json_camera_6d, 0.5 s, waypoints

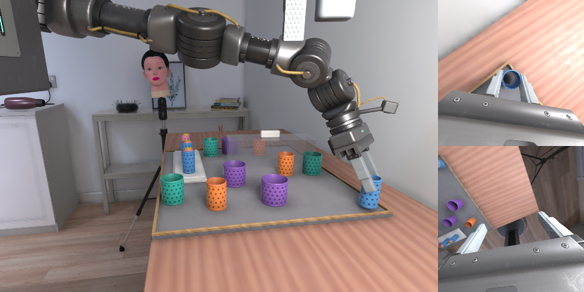R 71 -102 215, 1 96 27, -6 27 -96, 110. L 316 76 560, 38 92 -7, -66 21 -72, 34. Camera 1094, -1 -96 -27
{"right": {"position": [0.071, -0.102, 0.215], "rotation": [0.998, 0.011, -0.062, -0.062, 0.269, -0.961], "gripper": 0.110}, "left": {"position": [0.316, 0.076, 0.560], "rotation": [0.652, -0.320, -0.688, -0.659, 0.210, -0.722], "gripper": 0.034}}

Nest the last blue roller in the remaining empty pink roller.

{"right": {"position": [0.071, -0.103, 0.215], "rotation": [0.998, 0.010, -0.063, -0.063, 0.269, -0.961], "gripper": 0.110}, "left": {"position": [0.174, -0.007, 0.659], "rotation": [0.509, -0.277, -0.815, -0.811, 0.163, -0.562], "gripper": 0.031}}
